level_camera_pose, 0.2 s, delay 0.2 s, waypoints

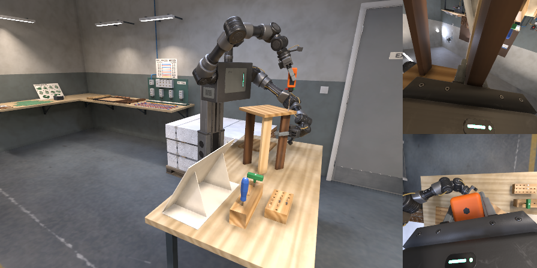R 521 73 1291, 43 89 -14, -30 0 -95, 42. L 465 394 1267, -90 -1 -44, 44 0 -90, 17. Base. Camera 636, 0 30 95, 100 -1 0
R630518573543589486470500405042 L616599567410499456544500410017 B500500500

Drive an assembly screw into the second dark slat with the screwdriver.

R630522572541590487469500405032 L615599567410500456544499410000 B501500500
